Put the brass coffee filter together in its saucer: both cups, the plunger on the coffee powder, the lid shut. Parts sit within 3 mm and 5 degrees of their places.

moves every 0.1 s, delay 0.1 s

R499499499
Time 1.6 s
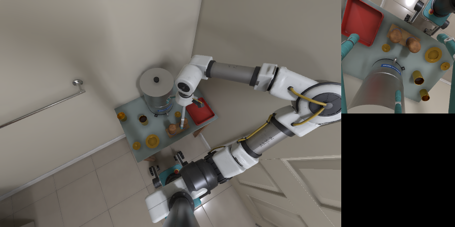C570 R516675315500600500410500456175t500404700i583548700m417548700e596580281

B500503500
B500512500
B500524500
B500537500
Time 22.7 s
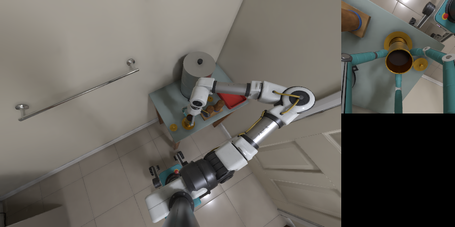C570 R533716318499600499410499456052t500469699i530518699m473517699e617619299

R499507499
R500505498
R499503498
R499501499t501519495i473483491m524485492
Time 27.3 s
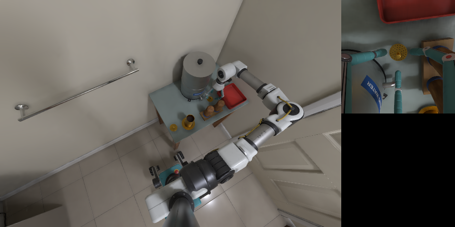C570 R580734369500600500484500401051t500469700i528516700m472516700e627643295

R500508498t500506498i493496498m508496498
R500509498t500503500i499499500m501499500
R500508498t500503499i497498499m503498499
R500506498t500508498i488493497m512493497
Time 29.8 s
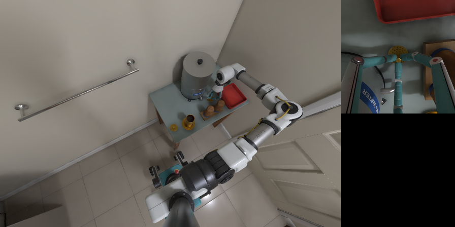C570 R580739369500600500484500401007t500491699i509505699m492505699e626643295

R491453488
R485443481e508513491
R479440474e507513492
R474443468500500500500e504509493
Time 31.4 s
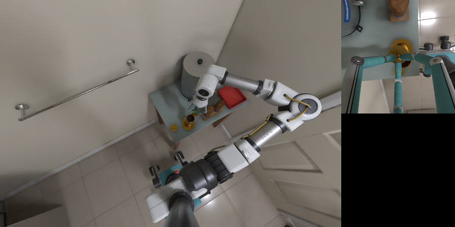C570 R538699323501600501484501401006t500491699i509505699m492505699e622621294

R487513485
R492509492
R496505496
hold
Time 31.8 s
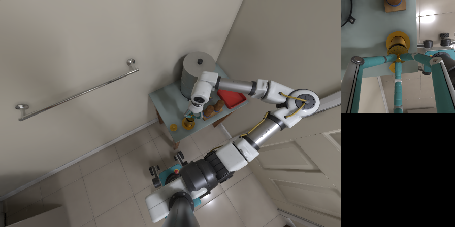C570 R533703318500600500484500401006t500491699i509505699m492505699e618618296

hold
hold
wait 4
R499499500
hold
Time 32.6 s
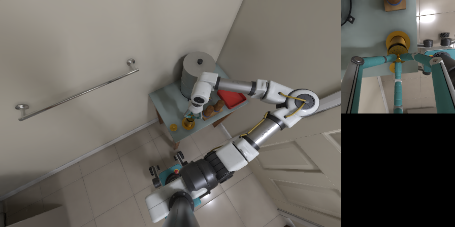C570 R533704318500600500484500401006t500491699i509505699m492505699e618618297

hold
hold
hold
R499502498500500501500
R499505499499500501500
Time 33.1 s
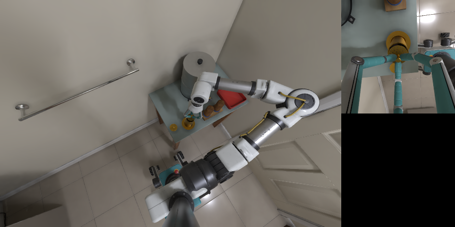C570 R533704318500600500484500401006t500491699i509505699m492505699e618618297

R499508499
R499509499
R499511499
R499513498
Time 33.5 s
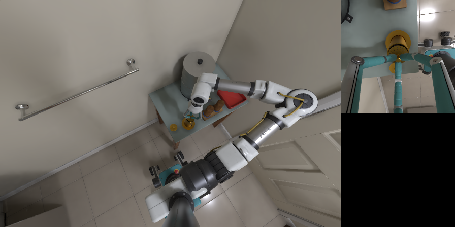C570 R533707318499600499484499401006t500491699i509505699m492505699e618619297

R499515498
R499516499
R499516499
R499515499
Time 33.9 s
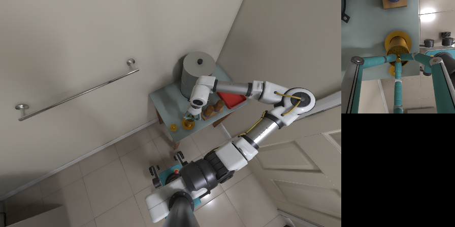C570 R533712318499600499484499401006t500491699i509505699m492505699e618620298

R499512499
R499509499
R499505498
R500503498
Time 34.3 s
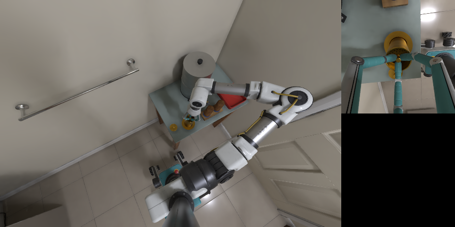C570 R533717318499600499484499401006t500491699i509505699m492505699e617620300

hold
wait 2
R499499499t500505499i493496498m508496497
R499498499t500499500i500500501m500500501
R499497499i501500500m499500500
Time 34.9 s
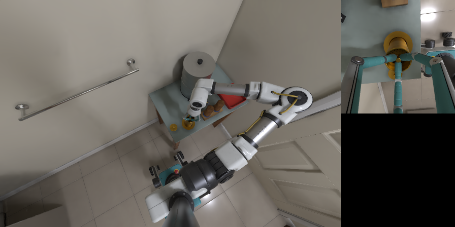C570 R533717318499600499484499401007t500490699i509505699m492505699e617621300

R499495499t500499500i501501500m498501500
R499490499t500499499i502501499m498501499
R499483499t500498500
R496477498m499501500
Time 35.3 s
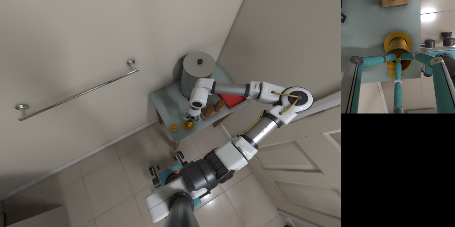C570 R533716318499600499484499401011t500488699i511506700m490506700e617620300

R490474496m498501500
R479479493
R466489490t500499500m499501500
R455504487e452467524
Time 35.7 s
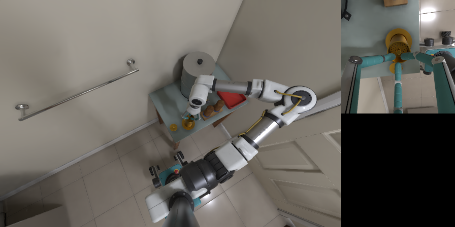C570 R530709317499600499484499401014t500487699i512507699m488507699e615615299

R448518485i500501500e440471531
R449532484e435480534
R455542485e435490534
R467550489501500501500e447510535
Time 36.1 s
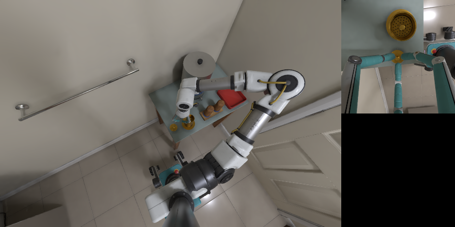C570 R515713313500600500484500401015t500486699i512507699m488507699e595603309

R478553492e465531536
R488546495e484540531
R495534497e494534521
R499519498
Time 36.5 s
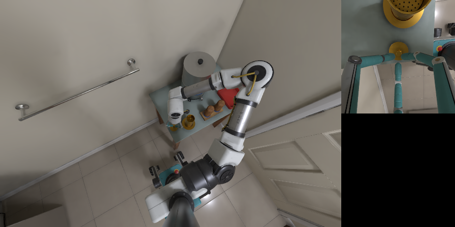C570 R506730311500600500484500401015t500486699i512507699m488507699e580608321

hold
hold
hold
hold
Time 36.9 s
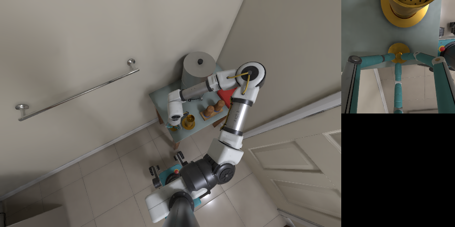C570 R506735311499600500484500401015t500486699i512507699m488507699e579613323

R500503499t500494500i505503500m495503500
R500507498
R500511498
R499513499
R499512499
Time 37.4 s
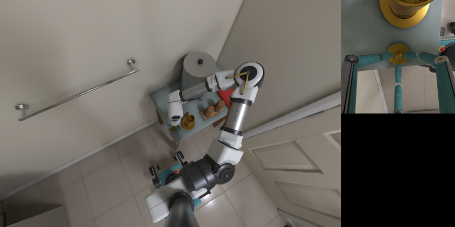C570 R506737310499600500484500401026t500480699i517510699m483510699e578614324

R500509499
R500505499
hold
hold
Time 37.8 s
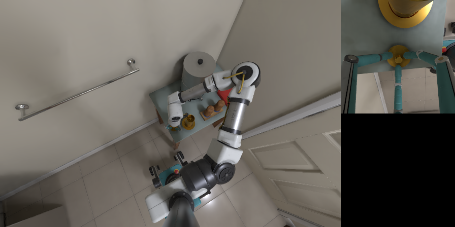C570 R506741310499600500484500401027t500480699i517510699m483510699e576615325

hold
Rt500502500i499499500m502499500
Rt500504500i497498500m504497500
Rt500504500
Rt500504500i497498500m504498500
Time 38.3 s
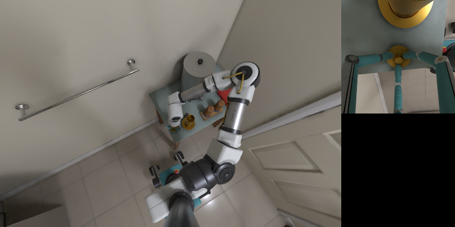C570 R506741310499600500484500401023t500482699i516509699m485509699e576615325

Rt500504500i497498500m504498500
Rt500504500i497498500m504498500
Rt500504500i497498500m504498500
Rt500504500i501500500m500500499
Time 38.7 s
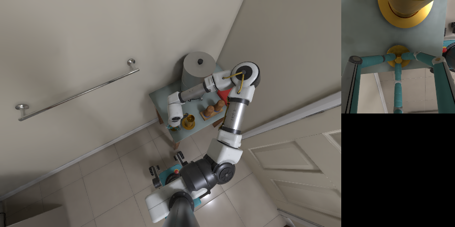C570 R506741310499600500484500401014t500487699i513507699m489506700e576615325

Rt500505498i493496497m508496497
Rt500510496i485491494m516491493
R500498498t500514494i478487490m522487490
R500489498i478489491m521488491
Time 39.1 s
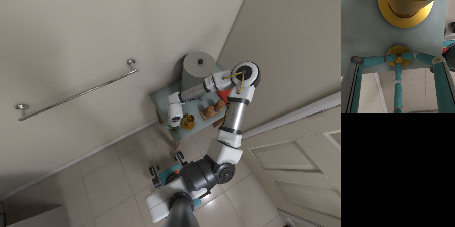C570 R506741310499600500484500401011t500490699i512507699m490506699e576615325

R500477499
R501460500
R504446500m521489491e533485479
R510437502e543486473
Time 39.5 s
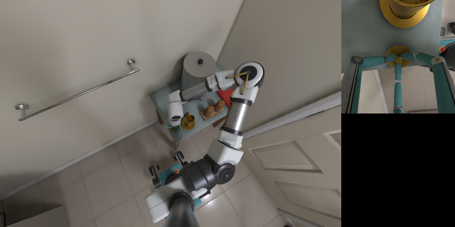C570 R506735310499600500484500401010t500490698i512506699m490505699e579612323

R517434503e550493470
R527438506e557501467
R537444509e562514466
R545456511e562527467
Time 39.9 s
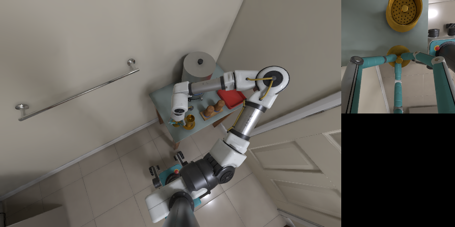C570 R511714312499600501484501401010t500490698i512506699m490505699e595608313

R549469512e559537469
R544483511e548540475
R536493510
R524501506i478490491m521490491
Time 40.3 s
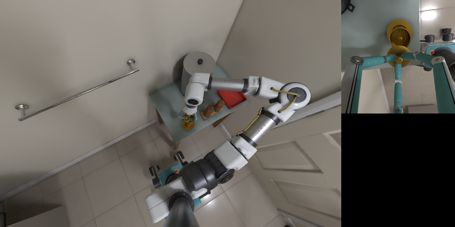C570 R526702316498600500484500401010t500491698i512506699m490505699e614618302

R514505503
R506505501
hold
R500500499500500499500
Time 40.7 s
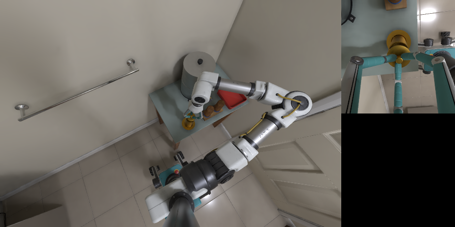C570 R533703318499600500484500401010t500491698i512507699m490506699e620625299

hold
hold
R499503499
R499508500499500500500t500512496i477491491m522491491
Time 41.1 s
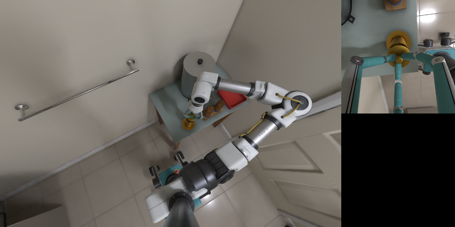C570 R533703318500600500484500401010t500491698i512507699m490506699e620625299

R499512500498500501500
R499513500
R500513499
R499511498
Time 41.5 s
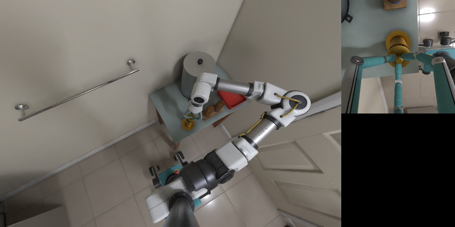C570 R533707318499600498484498401010t500491698i511507699m491506699e620626299

R499509498
R499507499
R500505499
R500503499
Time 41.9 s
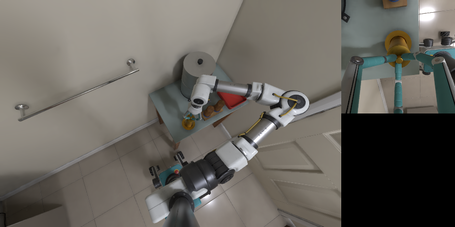C570 R533711318499600498484498401010t500491698i511508699m491506699e620627300

hold
R499501499
R499501499
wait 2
Rt500506498i489495496m511496496
R500499499t500501500i500500501m500500501
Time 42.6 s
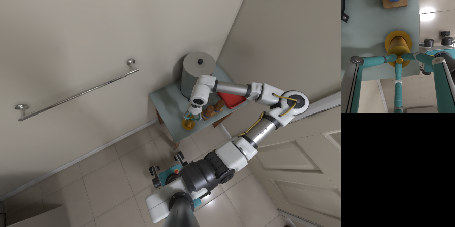C570 R533711318499600498484498401011t500490698i512508699m490506699e620627300

R500498499t500499500i501500500m499500500
R499496498t500498500i501501500m499500500
R499490498t500498500i501501499m499501499
R499481498t500497500i502501500m498501500
R499465499t500493500i505502500m495503500
R499451499i503501500m495503500e502492494
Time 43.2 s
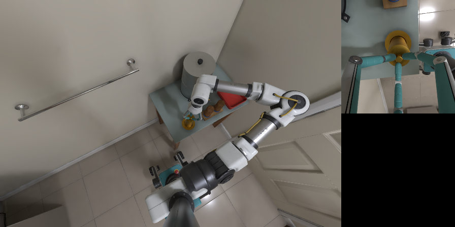C570 R533709318499600498484498401016t500487698i514509699m488507699e620627299

R499441499t500495501e501488493
R499440498m498501500e500486493
R499450498i501500500e499487494
R499462498
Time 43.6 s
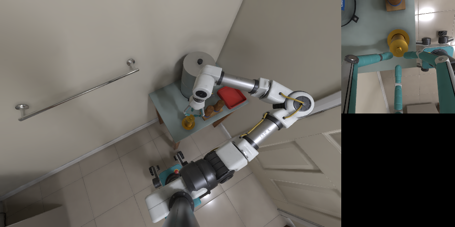C570 R533692319498600498484498401027t500480699i517510699m483510699e620623298

R500478498
R500489499
hold
hold
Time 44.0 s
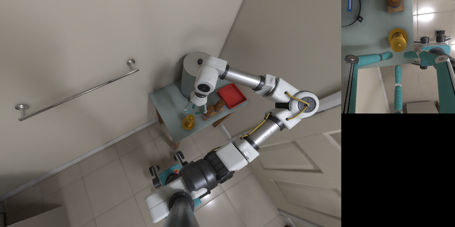C570 R533682318499600498484498401028t500480699i518510699m483510699e619619296

hold
hold
hold
hold
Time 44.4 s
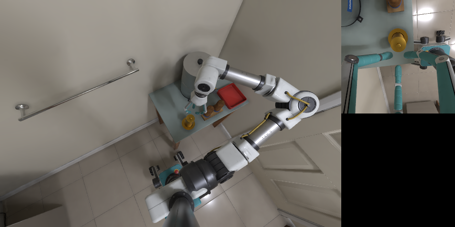C570 R533682318499600498484498401028t500480699i518510699m483510699e619619296

hold
hold
hold
hold
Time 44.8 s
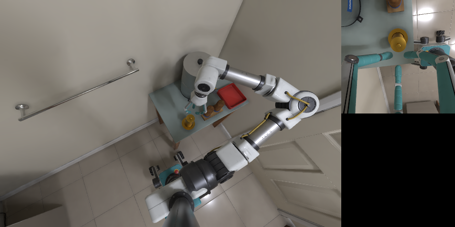C570 R533682318499600498484498401028t500480699i518510699m483510699e619619296

done
